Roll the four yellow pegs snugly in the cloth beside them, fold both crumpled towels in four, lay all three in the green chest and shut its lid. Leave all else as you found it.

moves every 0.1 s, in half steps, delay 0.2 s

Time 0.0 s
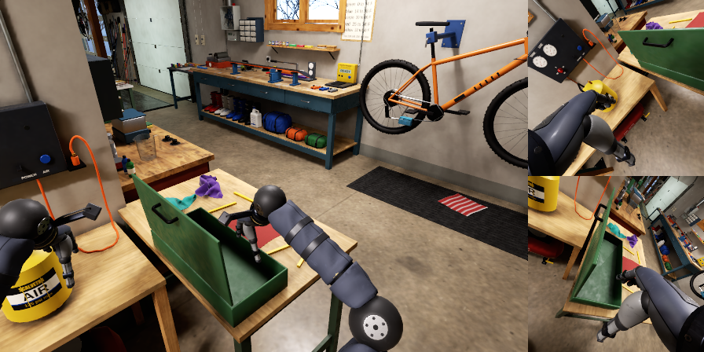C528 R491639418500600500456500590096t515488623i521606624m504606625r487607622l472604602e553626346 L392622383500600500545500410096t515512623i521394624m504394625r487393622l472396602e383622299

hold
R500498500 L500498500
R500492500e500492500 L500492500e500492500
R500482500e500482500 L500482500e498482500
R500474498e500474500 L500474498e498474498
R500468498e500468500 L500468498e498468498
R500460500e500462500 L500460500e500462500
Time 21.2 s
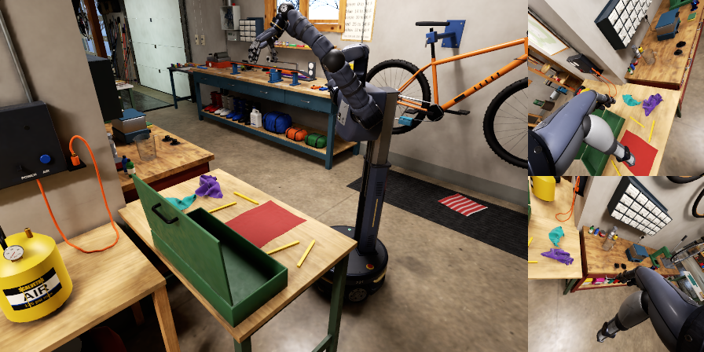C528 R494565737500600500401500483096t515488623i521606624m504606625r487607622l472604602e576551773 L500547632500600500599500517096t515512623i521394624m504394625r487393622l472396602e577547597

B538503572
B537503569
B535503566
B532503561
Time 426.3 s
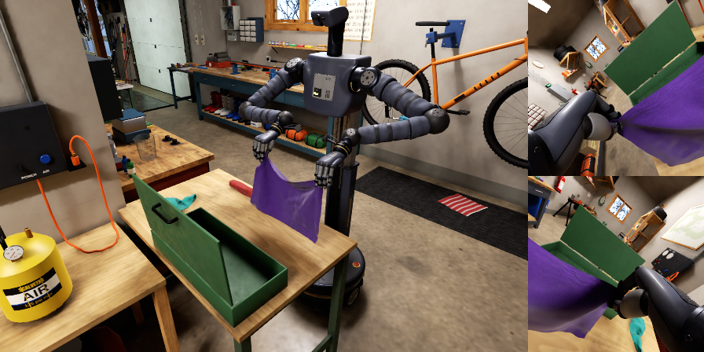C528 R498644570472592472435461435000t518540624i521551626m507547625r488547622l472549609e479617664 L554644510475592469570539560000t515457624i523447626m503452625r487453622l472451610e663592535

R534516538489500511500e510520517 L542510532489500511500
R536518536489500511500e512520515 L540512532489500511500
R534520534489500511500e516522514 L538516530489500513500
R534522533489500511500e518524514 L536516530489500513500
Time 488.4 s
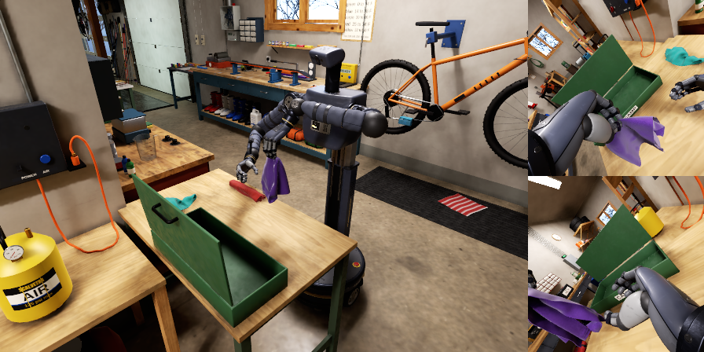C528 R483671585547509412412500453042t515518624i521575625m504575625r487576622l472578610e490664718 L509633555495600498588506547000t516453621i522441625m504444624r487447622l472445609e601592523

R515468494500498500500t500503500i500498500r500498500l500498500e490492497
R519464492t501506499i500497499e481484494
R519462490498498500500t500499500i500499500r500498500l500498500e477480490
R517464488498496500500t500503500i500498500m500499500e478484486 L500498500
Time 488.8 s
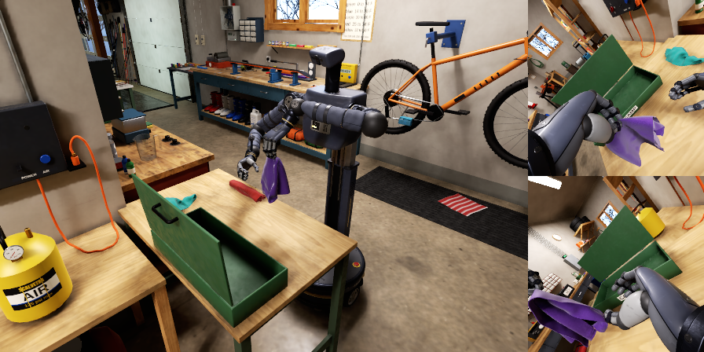C528 R486664584548509413412500452036t515522624i521572625m504573625r487574622l472576610e487662717 L509633555495600498588506547000t516453621i522441625m504444624r487447622l472445609e601592523

R518468484t500500501m500498500r500498500l500498500e480488484
R520472482500498500500t500505500i500498500
R518476482500498500500t500501500m500498500r500498500l500498500
R518482480500496500500t500504499i500498500
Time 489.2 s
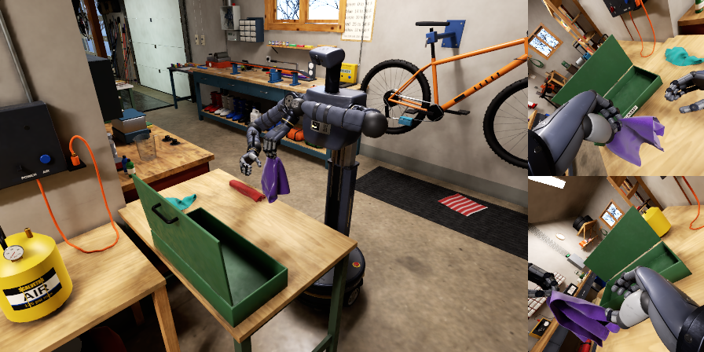C528 R490658581549508413413500450033t515523624i521571625m504572625r487572622l472574609e483659714 L509632555495600498588506547000t516453621i522441625m504444624r487447622l472445609e601592523

R520486478t500498500i500500501
R521490474t500498500i500501500
R523494469i500501500
R522494463
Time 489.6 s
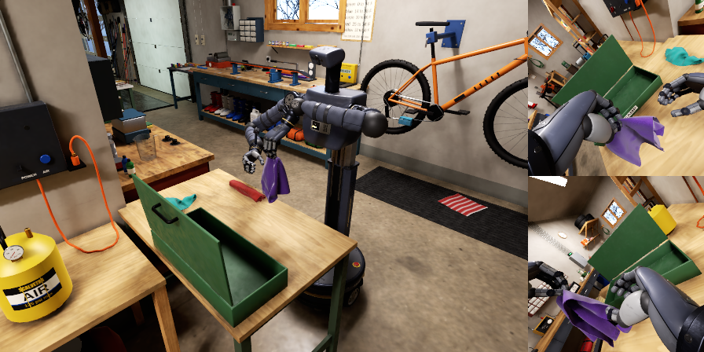C528 R494654577551508414414500449030t515525624i521570626m504570625r487571622l472573610e481660708 L509632555495600498588506547000t516453621i522441625m504444624r487447622l472445609e601592523

R522496461
R518496462
R510498467i500499500r500499500l500499500
R499504474m500499500
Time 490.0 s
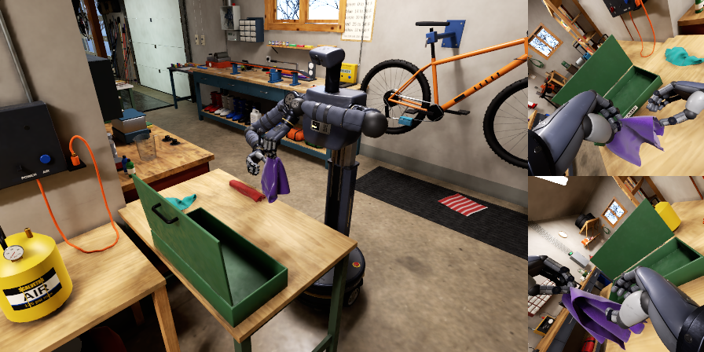C528 R499653568551508414414500449032t515524624i521570625m504570625r487571622l472573610e481663698 L509633555495600498588506547000t516453621i522441625m504444624r487447622l472445609e601592523

R492512481r500497500l500497500
R486522481t500505499i500497499r500494500l500494500
R482530482t500501500i500499500m500499500r501500500l500499500e505506487
R484534484t500503500i500498500r500496500l500496500
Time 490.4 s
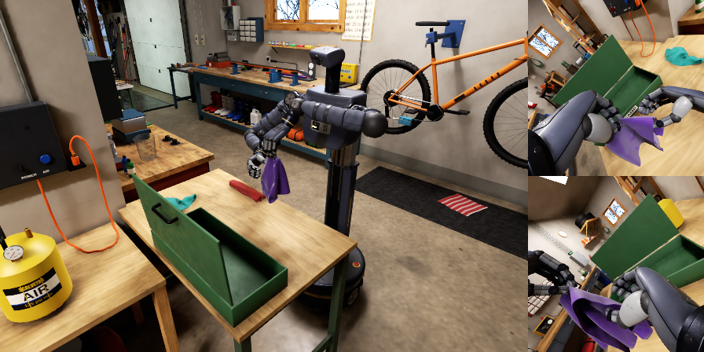C528 R498656563551509414414500449030t515524624i521569625m504569625r487567622l472570610e482665694 L509632555495600498588506547000t516453621i522441625m504444624r487447622l472445609e601592523

R489536487t500499501i500500501r500502500l500502500
R491536491t500503500i500499500m500499500r500496500l500496500
R493536493t500499500r500501500l500501500
R493536495i500501500r500502500l500502500
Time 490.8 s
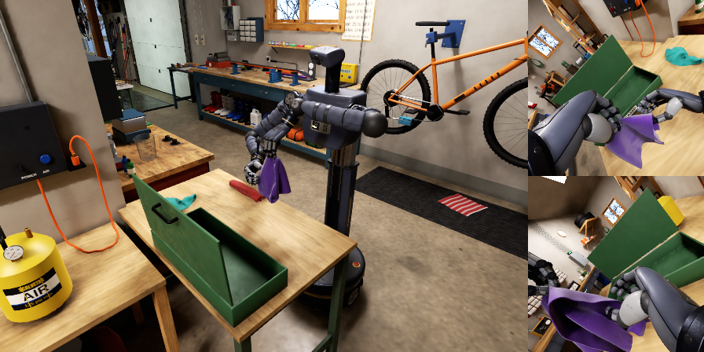C528 R495662560551508414414500449027t515526624i521568626m504569625r487566622l472568610e484668692 L509633555495600498588506547000t516453621i522441625m504444624r487447622l472445609e601592523

R495538494t500499500i500501500
R495538494
R497538494
R497534494
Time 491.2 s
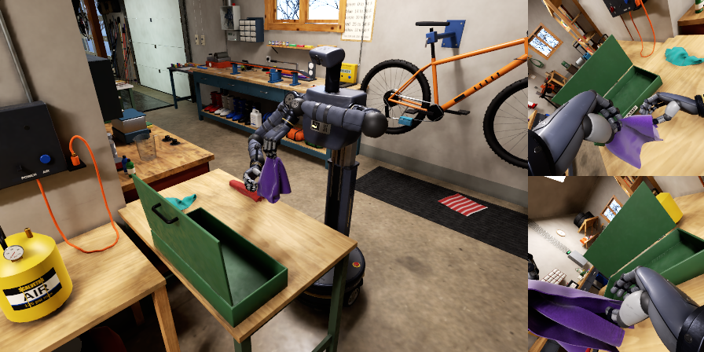C528 R494672558551508414414500449027t515526624i521568625m504568625r487568622l472570610e489673691 L509633555495600498588506547000t516453621i522441625m504444624r487447622l472445609e601592523

R500532496
R500522498
R500514500
R500506500
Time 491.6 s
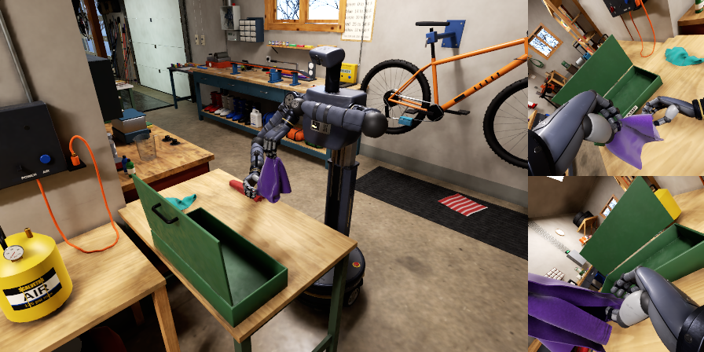C528 R494678557551508414414500449027t515526624i521568625m504568625r487568622l472570610e493676690 L509633555495600498588506547000t516453621i522441625m504444624r487447622l472445609e601592523

hold
hold
hold
hold
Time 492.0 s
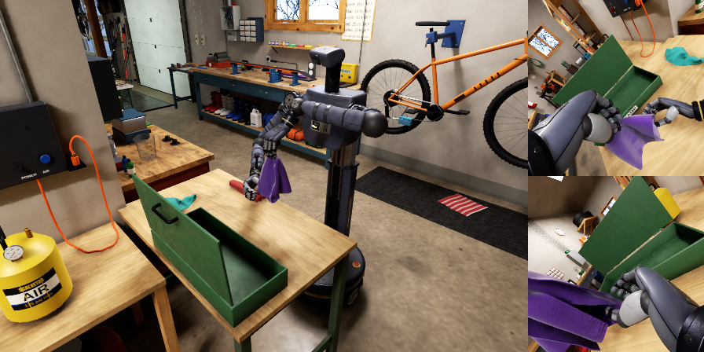C528 R493679557551508414414500449027t515526624i521568625m504568625r487568622l472570610e493677690 L509632555495600498588506547000t516453621i522441625m504444624r487447622l472445609e601592523

hold
hold
hold
hold
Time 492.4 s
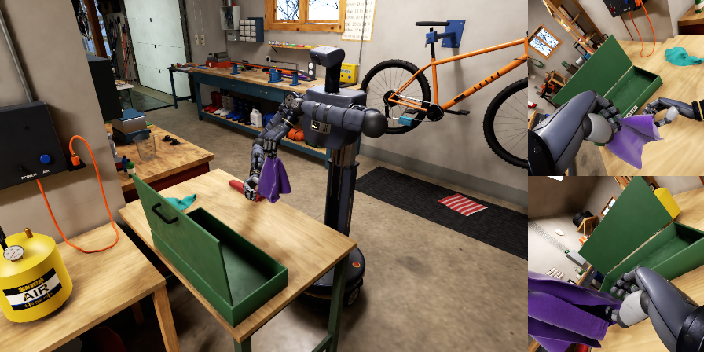C528 R493679557551508414414500449027t515526624i521568625m504568625r487568622l472570610e493677690 L509633555495600498588506547000t516453621i522441625m504444624r487447622l472445609e601592523

hold
R497500508
R492498517
R483494532
R479490543
R483482546
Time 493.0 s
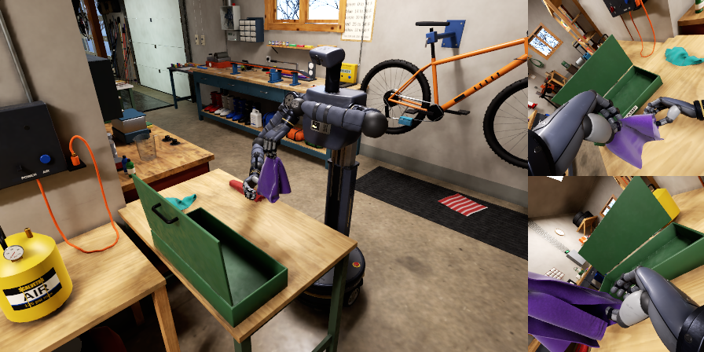C528 R492678560551508414414500449027t515526624i521568625m504568625r487568622l472570610e492675694 L509633555495600498588506547000t516453621i522441625m504444624r487447622l472445609e601592523

R488476542t500501500i500499500r500497500l500497500
R498466536r500499500l500500499
R505458532r500498500l500498500
R511448529m500499500r500501500l500501500e471462529
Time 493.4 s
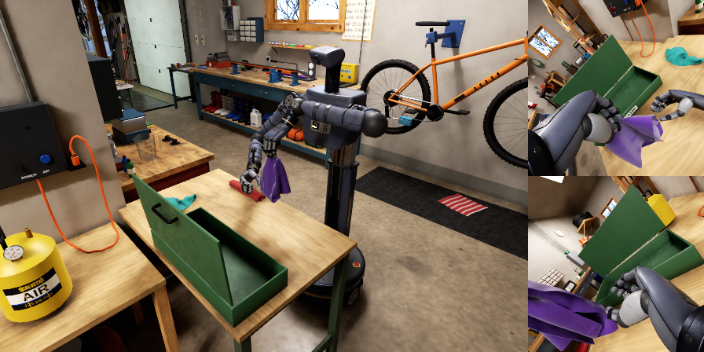C528 R489674569551509414414500449027t515526624i521567625m504568625r487567622l472569610e489671703 L509632555495600498588506547000t516453621i522441625m504444624r487447622l472445609e601592523

R513442527m499500500e469458526
R512440521t500505499i500497499m500499499e474462519
R514442515t500499500i500499500m499500500r500499500l500499500
R515446510t500503500i500498500m500499500r500499500l500499500
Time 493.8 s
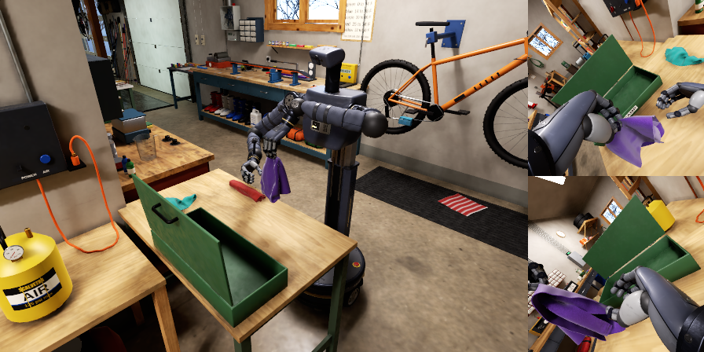C528 R491663575551509414414500449026t515527624i521567625m504568625r487567622l472569609e484663708 L509632555495600498588506547000t516453621i522441625m504444624r487447622l472445609e602592523

R517454506t500507499i500497500m500498500
R510466501t501512497i500494498m501496499
R506478499t500497500i500502500m500499500
R504490500
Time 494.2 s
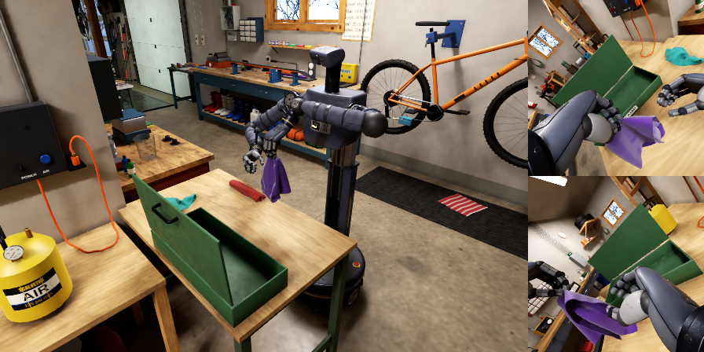C528 R494652577551509414414500449017t515532623i521563625m504566625r487566622l472568609e480658709 L509633555495600498588506547000t516453621i522441625m504444624r487447622l472445609e601591523

R502496500t499492502
hold
hold
hold
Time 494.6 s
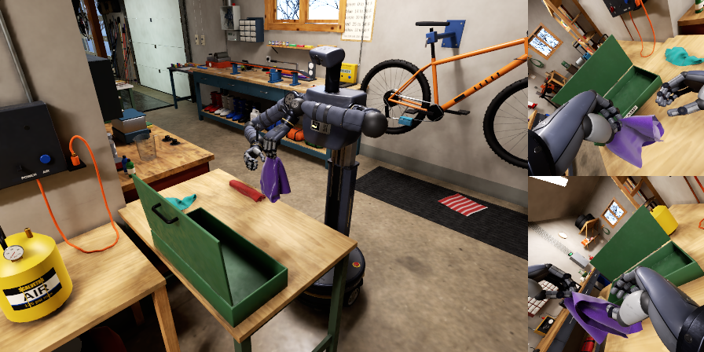C528 R495650577551508414414500449022t515528624i521566625m504565625r487566622l472568609e480657709 L509633555495600498588506547000t516453621i522441625m504444624r487447622l472445609e601591523

hold
hold
hold
hold
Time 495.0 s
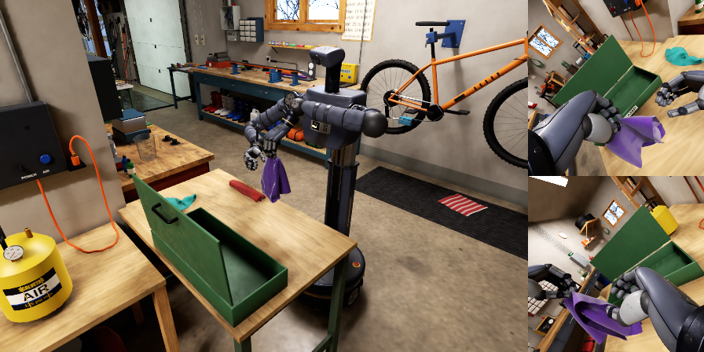C528 R495650577551508414414500449023t515528624i521566625m504565625r487566622l472568609e480657709 L509633555495600498588506547000t516453621i522441625m504444624r487447622l472445609e601591523

hold
hold
hold
hold
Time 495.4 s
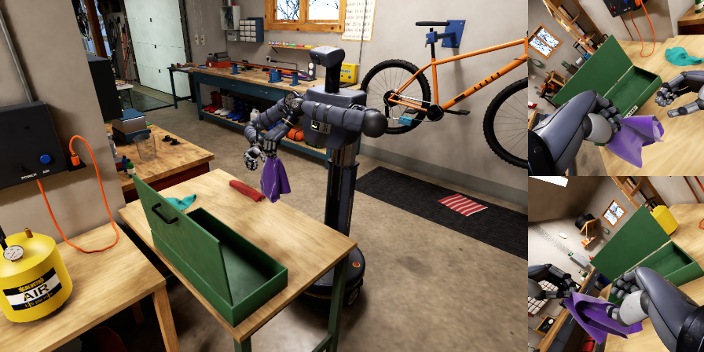C528 R495650577551508414414500449023t515528624i521566625m504565625r487566622l472568609e480657709 L509632555495600498588506547000t516453621i522441625m504444624r487447622l472445609e601591523

hold
hold
hold
R504498496
R511498489
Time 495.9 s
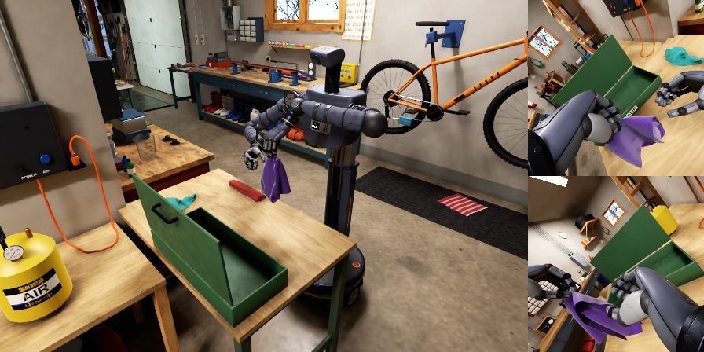C528 R495650577551508414414500449023t515528624i521566625m504565625r487566622l472568609e480657709 L509632555495600498588506547000t516453621i522441625m504444624r487447622l472445609e601591523

R520498478
R529496467
R532494462
R532494464502498500500e495510454
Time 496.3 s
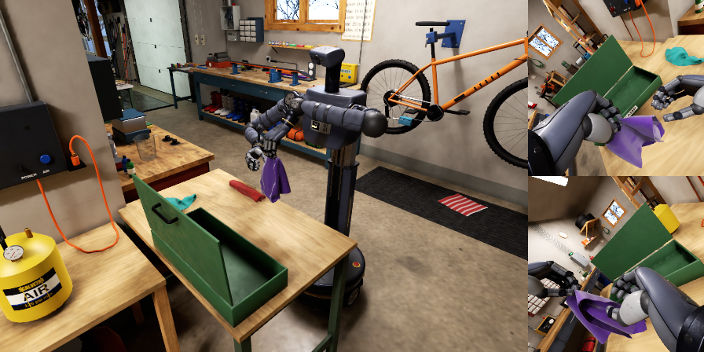C528 R499650573551508414414500449023t515528624i521566625m504565625r487566622l472568609e480660703 L509632555495600498588506547000t516453621i522441625m504444624r487447622l472445609e601591523

R523496473e494504464
R512496485500500500500e498504478
R507498493e501504490
hold
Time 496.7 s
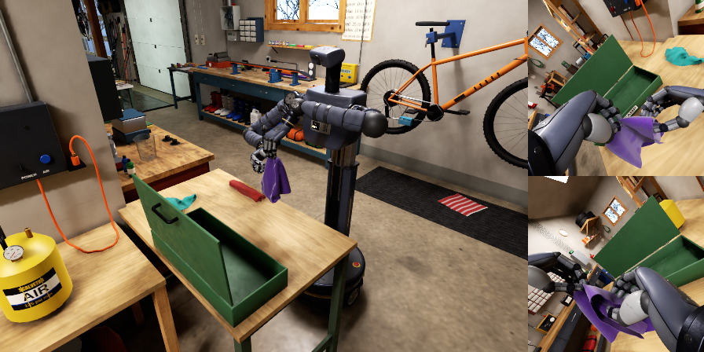C528 R504649566552509415414500448023t515528624i521566625m504565625r487566622l472568609e479662695 L509633555495600498588506547000t516453621i522441625m504444624r487447622l472445609e601592523

hold
hold
hold
hold
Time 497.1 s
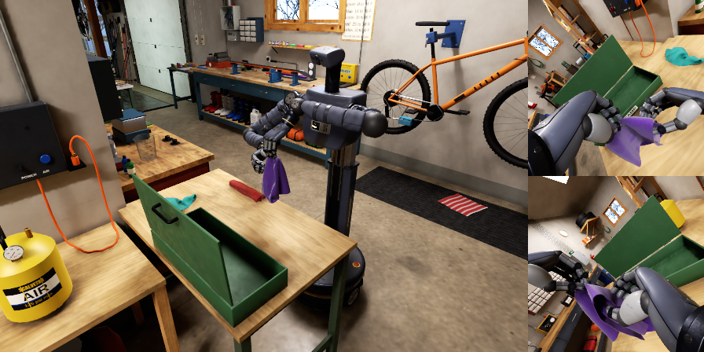C528 R504649566551509415414500448023t515528624i521566625m504565625r487566622l472568609e479662695 L509632555495600498588506547000t516453621i522441625m504444624r487447622l472445609e601592523

R500500502t500505500i500495500m500496500r500495500l500495500
Ri500490500
Rt500505500i500495500m500496500r500495500l500494500
R500500500t500504500i500495500m500496500r500495500l500494500
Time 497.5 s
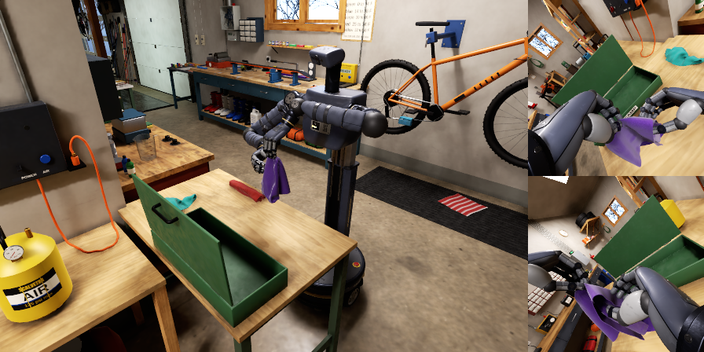C528 R504649566551509415414500448016t515531624i521562625m504562625r487563622l472565609e480662695 L509633555495600498588506547000t516453621i522441625m504444624r487447622l472445609e601592523

Rt500504500m500496500r500495500
Rt500501500i500499500m501500500r500495500l500496500
Rt501511496i500494498m500497499r500495500l500495500
Rt502521492i499488496m500494498r500496500
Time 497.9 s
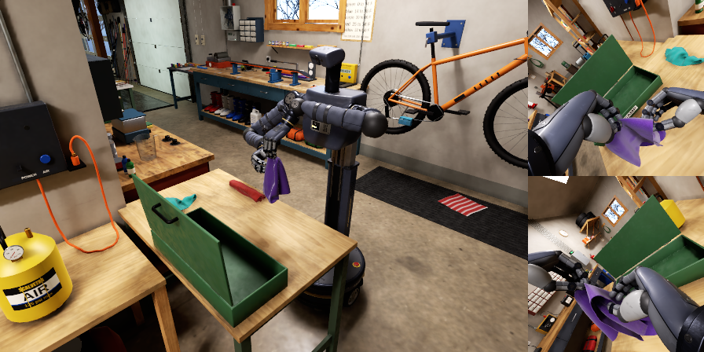C528 R504649566551509415414500448008t515535624i521557625m504559625r487557622l472559609e480662695 L509633555495600498588506547000t516453621i522441625m504444624r487447622l472445609e601592523

Rt503523490i499487495m500493497
Rt502518492
Rt502514494i499490496m500497499r500499500l500499500
Rt502511496i499491497m500498500r500499500
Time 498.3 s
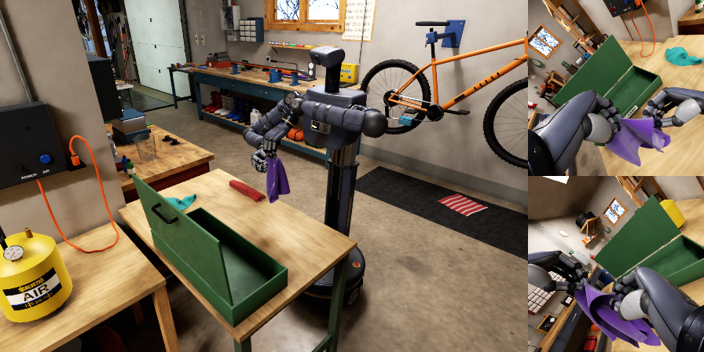C528 R504649566551509415414500448000t515543622i521555625m504555623r487553622l472555609e480662695 L509633555495600498588506547000t516453621i522441625m504444624r487447622l472445609e601592523

Rt502509497i499492497l500499500
Rt502507498i500493498m501499500r500498500l500499500
Rt501504499i500494498l500499500
Rt501502500i500495499l500499500
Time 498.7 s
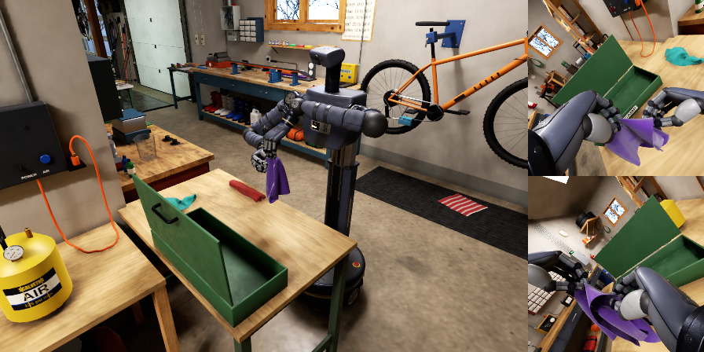C528 R504649566551509415414500448000t515543622i521555625m504555624r487551622l472553609e480662695 L509633555495600498588506547000t516453621i522441625m504444624r487447622l472445609e601592523

Rt501500500i500496499m499500500
Rt500499500i500497499l500499500
Rt500499500r500499500
Rt500499501
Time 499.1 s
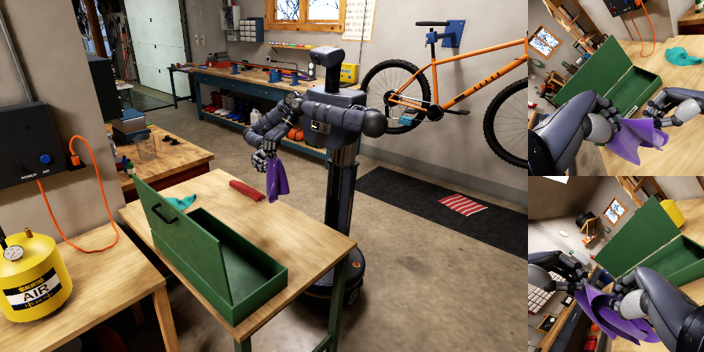C528 R504649566551509415414500448000t515541623i522554625m504555624r487551622l472552609e480662695 L509633555495600498588506547000t516453621i522441625m504444624r487447622l472445609e601592523

Rt500499501i499499500
R500500500t500499501m501501501
R498504498
R496510496i500499500l500499500
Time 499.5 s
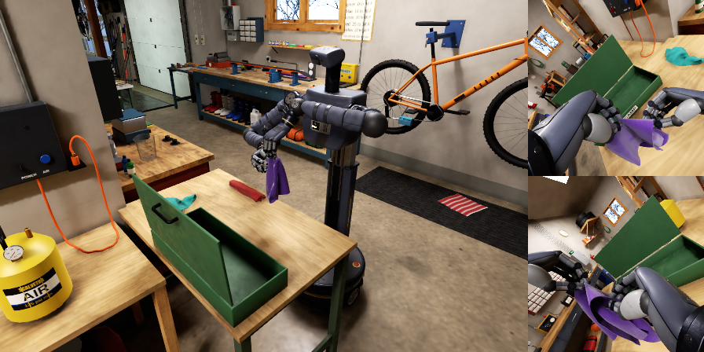C528 R504649566551509415414500448000t514539624i521554625m504555625r487550622l472552609e480662695 L509633555495600498588506547000t516453621i522441625m504444624r487447622l472445609e601592523

R494518497m500499500r500499500
R493524495
R493526493
R491528493500502500500l500499500
